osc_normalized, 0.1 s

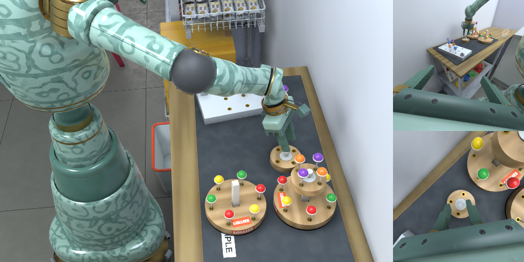R 434 -550 89, 17 -28 -94, -86 -51 0, 36. L 315 133 199, 27 -90 -35, -96 -20 -22, 110. Base. Camera -205 -1184 1095, 33 59 -73, 84 -54 -6

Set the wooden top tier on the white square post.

[-0.001, -0.001, -0.046, -0.006, -0.004, 0.007, 0.35, 0.000, 0.000, 0.000, 0.000, 0.000, 0.000, -1.00, 0.000, 0.000, 0.000]
